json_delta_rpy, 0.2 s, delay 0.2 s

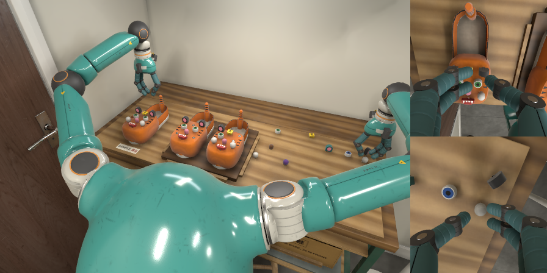R 505 -551 58, 0 1 -100, 13 -99 -1, 22, tips 0 -20 146, 12 19 147, -12 19 146. L 566 283 187, 0 1 -100, -19 -98 -1, 16, tips 0 17 146, 12 -16 147, -12 -16 146. Base. Camera -271 -163 678, 76 20 -62, 23 -97 -3

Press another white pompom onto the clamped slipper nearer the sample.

{"right": {"position": {"x": -0.6, "y": 0.6, "z": -5.2}, "grip": 0.09, "thumb": {"thumb_x": 0.0, "thumb_y": 1.0, "thumb_z": 0.0}, "index": {"index_x": 0.0, "index_y": -1.0, "index_z": 0.0}, "middle": {"middle_x": 0.0, "middle_y": -1.0, "middle_z": 0.0}}, "left": {"grip": 0.13}}
